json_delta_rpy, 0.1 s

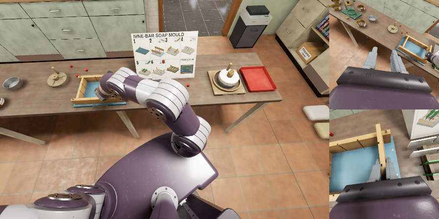R 609 -76 84, 62 -36 -70, -50 -87 0, 15. L 437 405 390, 82 -6 -57, -9 -100 -1, 39. Base. Camera -4 -34 773, 39 -26 -88, -56 -83 0

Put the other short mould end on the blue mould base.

{"right": {"position": {"x": 0.5, "y": 0.0, "z": -2.6}, "grip": 0.00}}
